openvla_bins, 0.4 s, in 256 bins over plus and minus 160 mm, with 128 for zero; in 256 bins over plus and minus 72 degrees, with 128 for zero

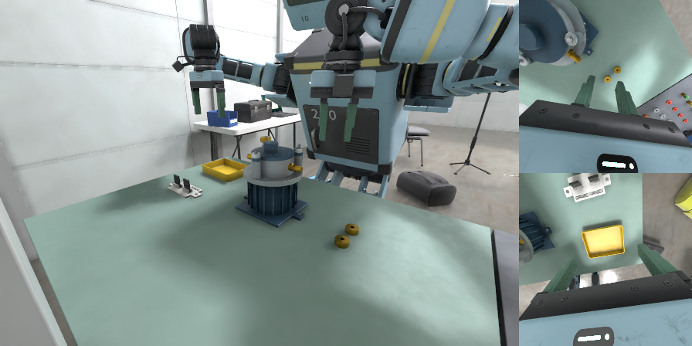R -162 -196 760, 1 93 36, -76 -23 61, 110. L 155 -79 487, 0 94 35, 98 7 -17, 38. Base. Camera 311, -1 -93 -36

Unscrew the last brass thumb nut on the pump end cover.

128 128 128 128 128 128 255 71 108 177 128 197 154 88 128 128 128
